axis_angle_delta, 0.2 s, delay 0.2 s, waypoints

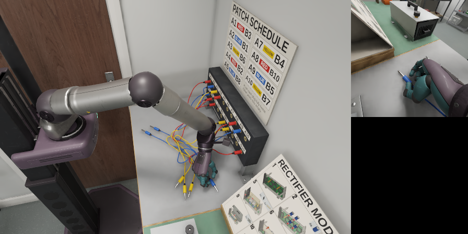R 586 -210 14, 36 -27 -89, -77 -62 -13, 8, tips 17 30 106, 18 64 108, 6 43 74, -10 40 66, -21 39 59. Base. Camera 346 -642 836, 15 71 -69, 98 -22 -1

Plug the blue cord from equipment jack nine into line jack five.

position: 0.4 -0.4 -1.7; gripper: 0.9; thumb: 0.0 -0.1 0.0; index: 0.0 0.1 0.1; middle: 0.0 0.0 0.0; ring: 0.0 0.1 0.0; little: -0.1 0.0 -0.1
base: 0.0 0.0 0.0
